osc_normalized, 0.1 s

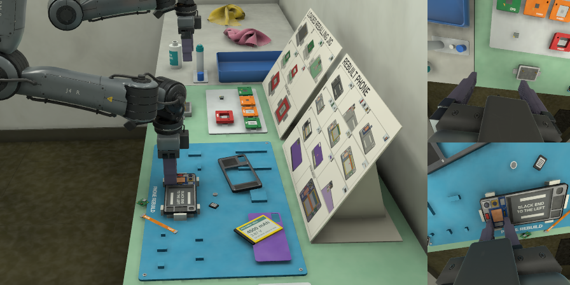R 288 -232 31, 0 0 -100, 1 -100 0, 25. L 330 335 146, 2 -2 -100, -4 -100 2, 94. Base. Camera 358 -1350 706, 3 88 -47, 100 -3 -1

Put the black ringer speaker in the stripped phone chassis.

[0.010, -0.008, 0.022, -0.001, 0.000, -0.028, 0.47, 0.000, 0.000, 0.000, 0.000, 0.000, 0.000, -1.00, 0.000, 0.000, 0.000]
